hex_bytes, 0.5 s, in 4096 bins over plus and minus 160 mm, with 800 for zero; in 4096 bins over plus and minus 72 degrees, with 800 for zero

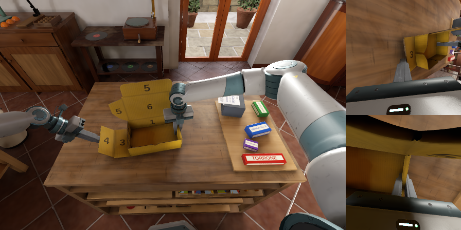R 24 665 465, 0 100 1, 98 0 20, 9. L -332 632 390, 60 79 12, 77 -62 16, 0. Base. Head -9 49. Camera 686, 0 75 66, 100 0 0

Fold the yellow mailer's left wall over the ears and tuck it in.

800800800800800800FFE7FC9B88A467B8087F5838800800800800800
